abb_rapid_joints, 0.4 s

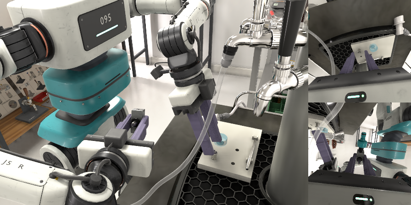R joints 103 70 -124 95 -6 81 71, 357 -197 1054, -30 93 -20, -95 -30 4, 26. L joints 96 -9 -92 72 76 -85 80, 510 -121 984, 34 -1 -94, 3 100 0, 40. Torso joints 377. Base. Camera 652 -597 1417, -44 72 -54, 87 48 -7
T_ROB_R: MoveAbsJ [102.8,70.4,-123.9,95.0,-6.1,81.0,71.3], vmax, fine, tool0;
T_ROB_R: g_MoveTo 25.7;
T_ROB_L: MoveAbsJ [95.5,-8.8,-92.2,71.9,76.3,-85.1,79.9], vmax, fine, tool0;
T_ROB_L: g_MoveTo 40.5;
Set_torso [377.4];
Set_base [0.0,0.0,0.0];

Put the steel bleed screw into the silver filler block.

T_ROB_R: MoveAbsJ [100.2,70.8,-121.6,95.2,-5.3,79.2,82.2], vmax, fine, tool0;
T_ROB_R: g_MoveTo 0.0;
T_ROB_L: MoveAbsJ [95.5,-8.7,-92.2,71.9,76.3,-85.0,79.9], vmax, fine, tool0;
Set_base [-0.1,0.0,0.0];
